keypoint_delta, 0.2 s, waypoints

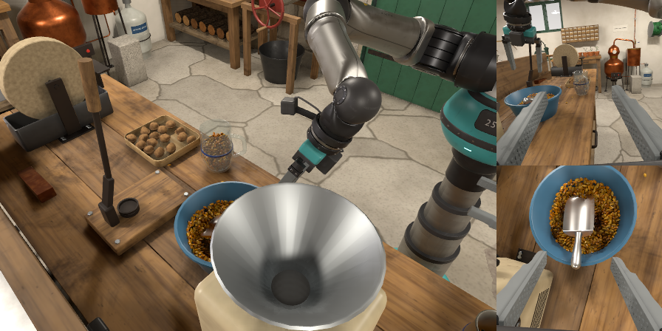R 59 486 474, -43 90 8, 54 19 82, 80. L 424 483 443, -81 -7 58, 58 -1 81, 80. Camera 723, -1 67 74, 100 1 0

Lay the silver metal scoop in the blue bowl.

R537437532499501502501501501 L500499500499501500499500500
